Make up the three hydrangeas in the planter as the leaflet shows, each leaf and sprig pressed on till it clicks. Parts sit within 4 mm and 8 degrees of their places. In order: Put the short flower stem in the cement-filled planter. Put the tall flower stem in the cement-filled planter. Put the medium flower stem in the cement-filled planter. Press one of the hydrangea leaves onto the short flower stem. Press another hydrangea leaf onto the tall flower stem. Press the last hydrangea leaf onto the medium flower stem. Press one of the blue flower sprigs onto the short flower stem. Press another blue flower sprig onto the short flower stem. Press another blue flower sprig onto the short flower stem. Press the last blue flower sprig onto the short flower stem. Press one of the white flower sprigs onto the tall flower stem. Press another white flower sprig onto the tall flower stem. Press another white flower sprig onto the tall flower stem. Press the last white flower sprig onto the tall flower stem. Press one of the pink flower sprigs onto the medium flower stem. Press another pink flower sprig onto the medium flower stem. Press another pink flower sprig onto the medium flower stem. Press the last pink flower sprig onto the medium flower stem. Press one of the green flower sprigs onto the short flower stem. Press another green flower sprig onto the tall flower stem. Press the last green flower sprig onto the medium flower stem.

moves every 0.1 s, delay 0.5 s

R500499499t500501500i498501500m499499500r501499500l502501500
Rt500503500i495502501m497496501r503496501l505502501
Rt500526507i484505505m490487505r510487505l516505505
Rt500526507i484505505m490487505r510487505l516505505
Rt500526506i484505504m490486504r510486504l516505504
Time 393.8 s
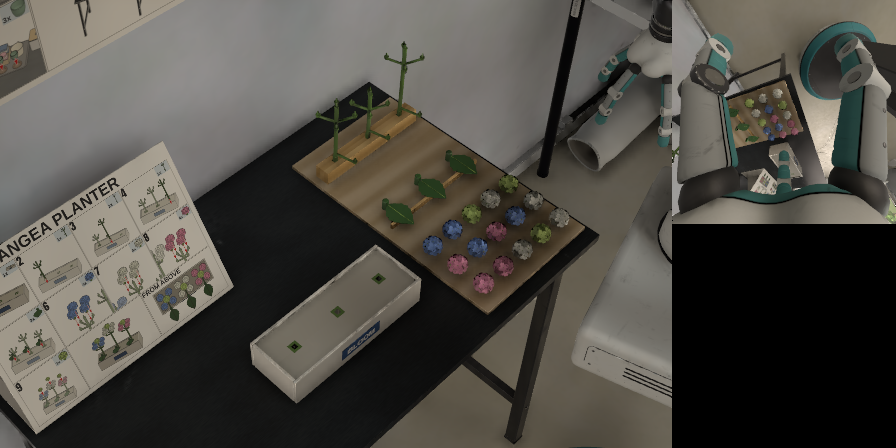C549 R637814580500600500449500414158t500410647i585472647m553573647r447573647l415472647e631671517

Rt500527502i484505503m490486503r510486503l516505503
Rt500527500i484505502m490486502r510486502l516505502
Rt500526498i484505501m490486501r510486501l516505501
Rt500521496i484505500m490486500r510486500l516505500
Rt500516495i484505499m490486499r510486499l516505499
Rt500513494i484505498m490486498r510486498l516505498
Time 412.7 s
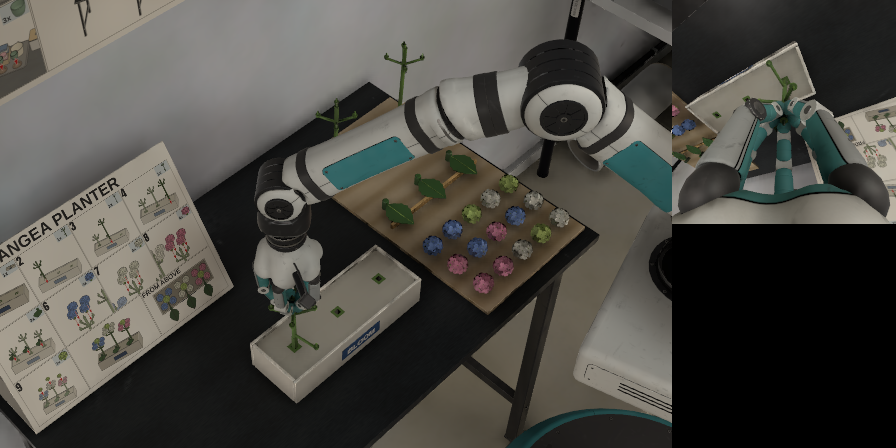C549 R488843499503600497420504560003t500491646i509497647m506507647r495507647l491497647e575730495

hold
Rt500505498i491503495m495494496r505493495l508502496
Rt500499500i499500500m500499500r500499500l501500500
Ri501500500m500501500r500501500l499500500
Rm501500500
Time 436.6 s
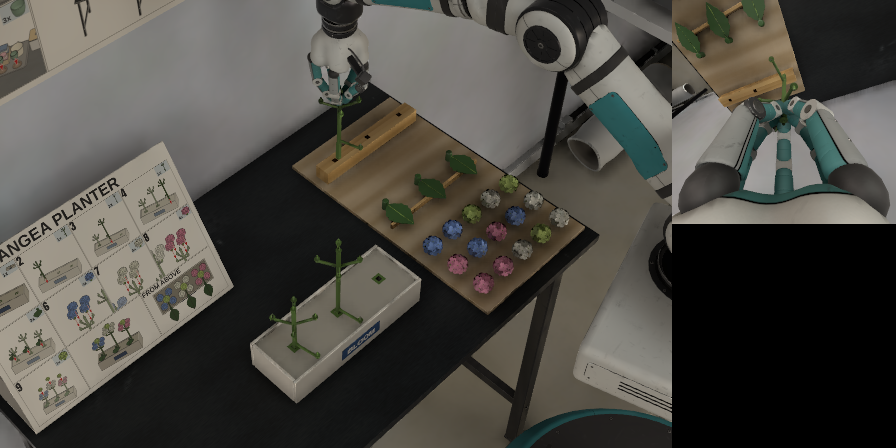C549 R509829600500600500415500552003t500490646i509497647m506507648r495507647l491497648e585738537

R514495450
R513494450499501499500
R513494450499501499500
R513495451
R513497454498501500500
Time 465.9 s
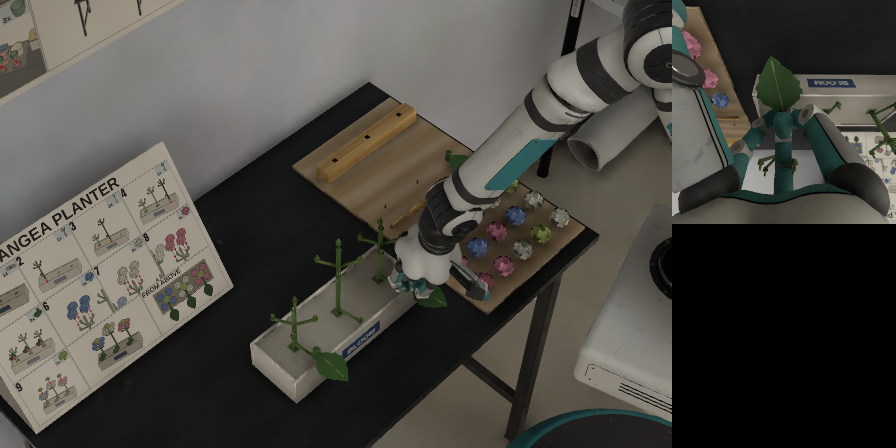C549 R535855516482596519403479515084t500382627i494503632m508509647r511484610l488496647e604710497

hold
R497502494499503501500
R493505488499505501500
R490507485499506501500
R488506486499506502500
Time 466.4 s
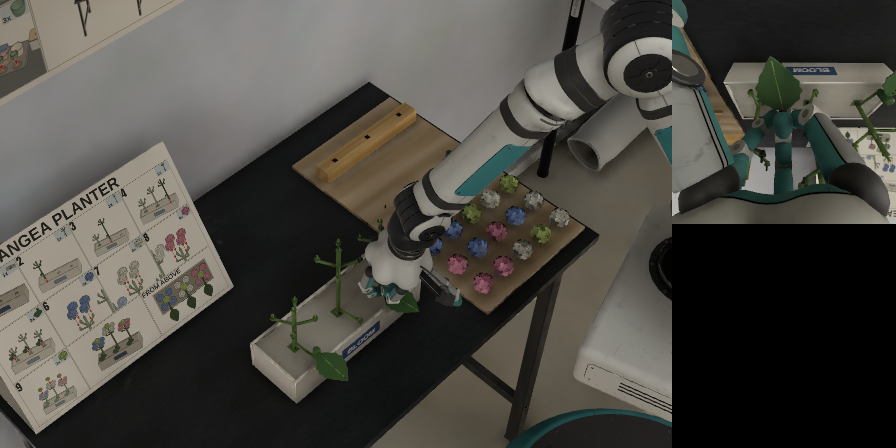C549 R525854514482596519404479515084t500382627i494503632m508509647r511484610l488496647e598713496

R486504489498506502500
R487503492498506502500
R491504495499504501500
R496505497
R499505499
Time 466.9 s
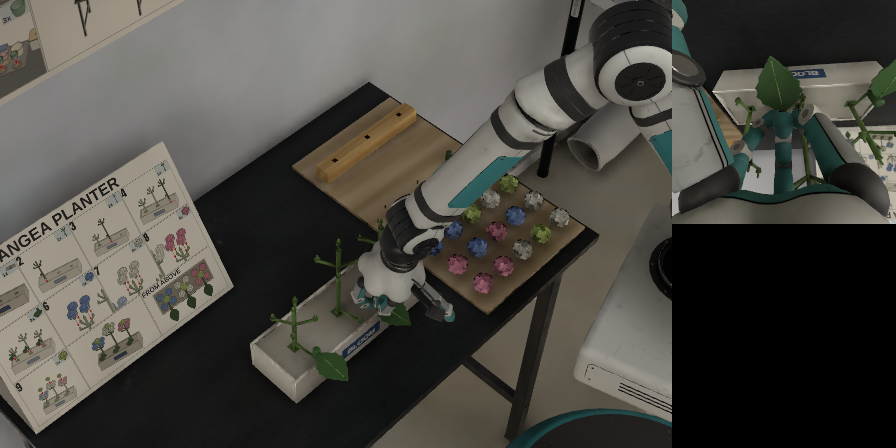C549 R520857508481596519406477524084t500382627i494503632m508509647r511484610l488496647e594715494

R501505500
R501503501
hold
hold
hold
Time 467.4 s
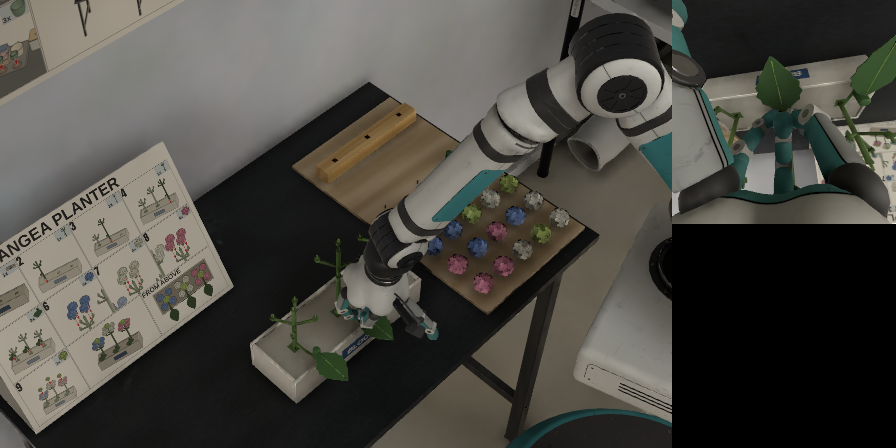C549 R516860506481596519407476529084t500382627i494503632m508509647r511484610l488496647e589718493

R501504500
R502508500
R501509500500501500500
R502510501l503502499
R501509501
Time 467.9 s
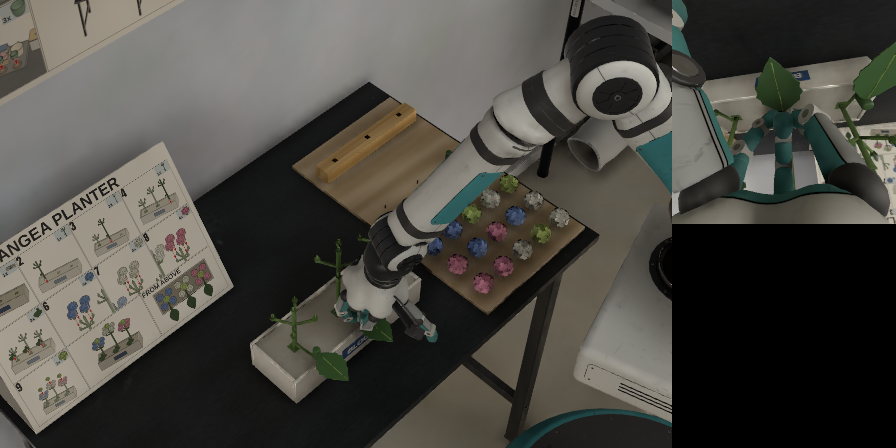C549 R516861506481596519407476529084t500382627i494503632m508509647r511484610l488496647e588718493

R501508502
R501506502l504502498
R501503502
R501500502l504502498
R501497502
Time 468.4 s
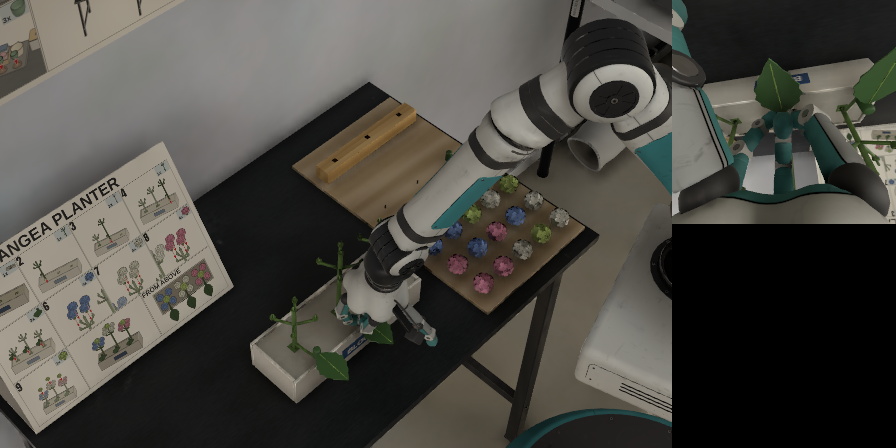C549 R516862505481596519408476530084t500382627i493504630m508509646r511484609l487496647e587719492

R502497502
Rm497498498
Rm497499499
R501499500
Rm502502500l497499500
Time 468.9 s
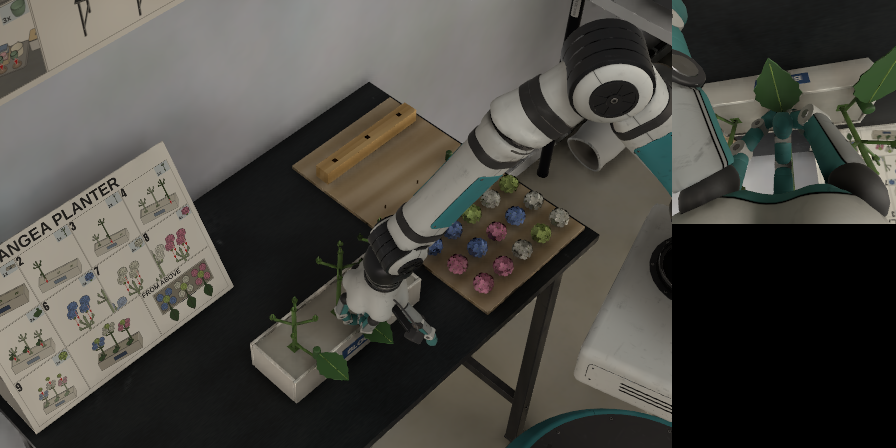C549 R516862506481596519408476530084t500382627i493503631m508509647r510484609l487496647e587719493

Rm502502500
Rm502502500
Rm502503500l497499500
Rm501503500l497499500
Rm501503500
